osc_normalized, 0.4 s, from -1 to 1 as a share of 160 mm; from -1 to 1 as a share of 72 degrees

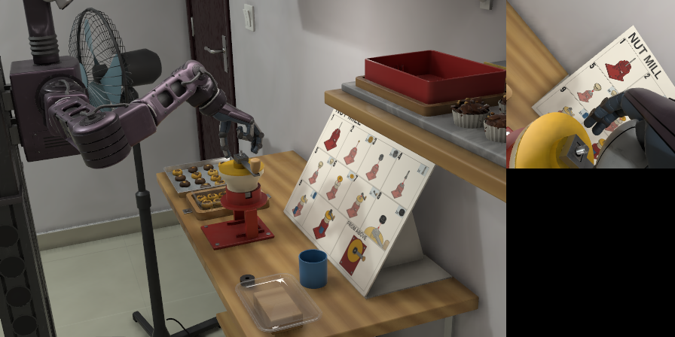R 427 -323 202, 2 -14 -99, 100 4 2, 50, tips 13 7 104, 19 70 105, 5 70 106, -8 35 49, -18 34 45. Base. Camera 54 -1596 666, 28 89 -36, 95 -32 -6

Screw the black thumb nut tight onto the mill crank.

[-0.001, 0.004, 0.133, 0.000, 0.000, 0.000, -0.51, 0.000, 0.000, 0.000, 0.006, -0.003, 0.000, 0.000, 0.000, 0.000, 0.001, -0.007, 0.029, 0.000, -0.006, 0.015, 0.000, 0.000, 0.000]
